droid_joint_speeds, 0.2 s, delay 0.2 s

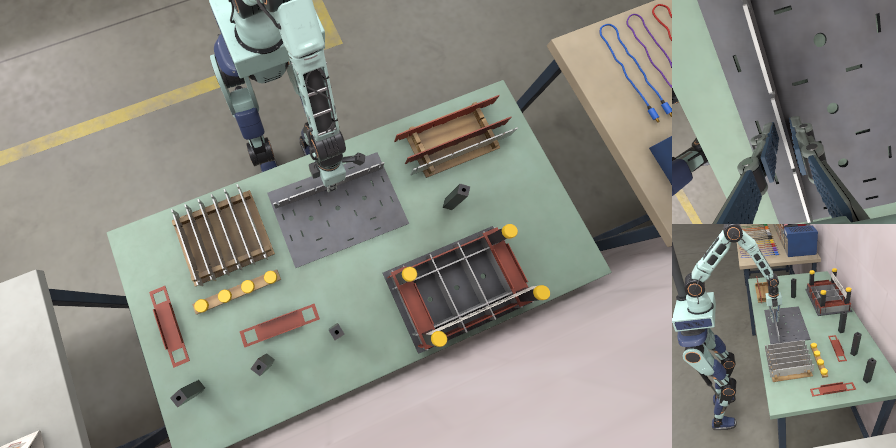R joints -5 37 -2 116 3 26 -89, 467 26 873, 1 1 -100, 100 -1 1, 18. Torso joints 409. Base. Camera 824 -124 2031, -20 10 -98, 38 92 2

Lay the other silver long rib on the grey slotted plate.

[-0.02, -0.28, -0.01, 0.01, -0.03, 0.27, 0.05, 0.87, 0.000, 0.000, 0.000, 0.00]
